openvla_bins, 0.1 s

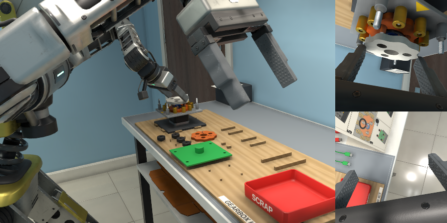R 115 -31 410, 47 87 -15, -68 25 -69, 110. L 30 -53 1171, 60 51 61, -63 -16 76, 75. Base. Camera 378, -8 -96 -27

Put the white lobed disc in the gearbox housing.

128 128 128 128 128 128 255 128 129 128 128 128 128 153 128 128 128
